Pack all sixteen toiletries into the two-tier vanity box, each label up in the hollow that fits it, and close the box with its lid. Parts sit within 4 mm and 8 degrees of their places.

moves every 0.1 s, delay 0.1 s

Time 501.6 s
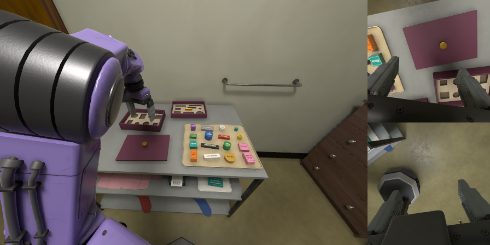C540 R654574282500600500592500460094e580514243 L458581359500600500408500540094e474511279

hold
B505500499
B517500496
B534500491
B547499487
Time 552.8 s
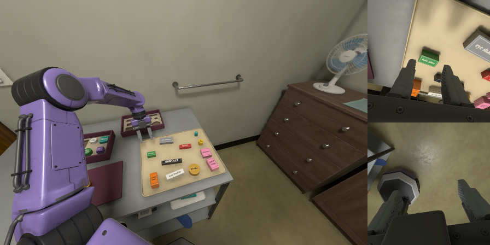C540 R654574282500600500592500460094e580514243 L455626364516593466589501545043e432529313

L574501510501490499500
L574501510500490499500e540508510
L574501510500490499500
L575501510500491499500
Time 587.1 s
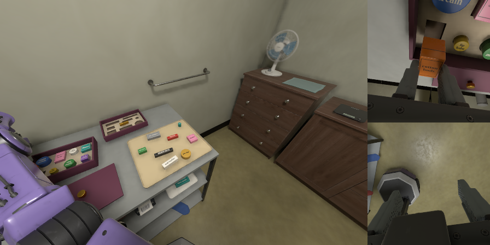C540 R654574282500600500592500460094e580514243 L333623318525587456587500550033e388560297

L501529500
L500527500501500500500
L500520500
L500514500
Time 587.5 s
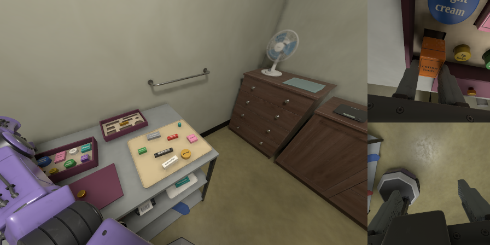C540 R654574282500600500592500460094e580514243 L333630318525586456587500550033e388564297

hold
hold
hold
hold
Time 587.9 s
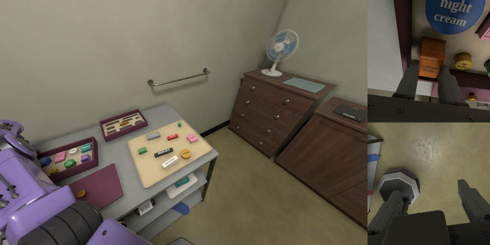C540 R654574282500600500592500460094e580514243 L333634319525587457587500550033e387565297

hold
L500505500
L500509500500500500510
L500510499500500500507
hold
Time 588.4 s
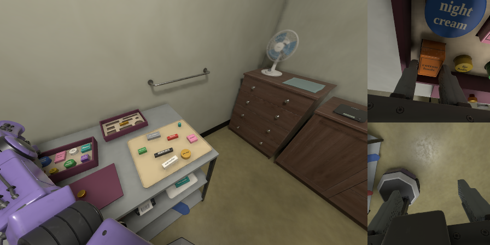C540 R654574282500600500592500460094e580514243 L333636318525587457587500550040e387567297

hold
L500498500
L500489500
L501478501
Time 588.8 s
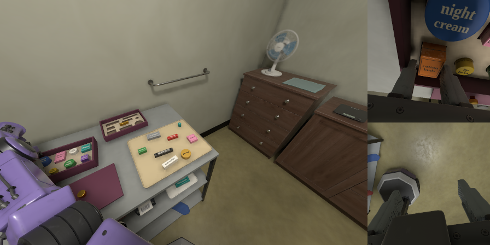C540 R654574282500600500592500460094e580514243 L333636318525587457587500550040e387567297

L503465505501500501500
L508457511503500502500
L517462526507500504500
L528473541510499505534
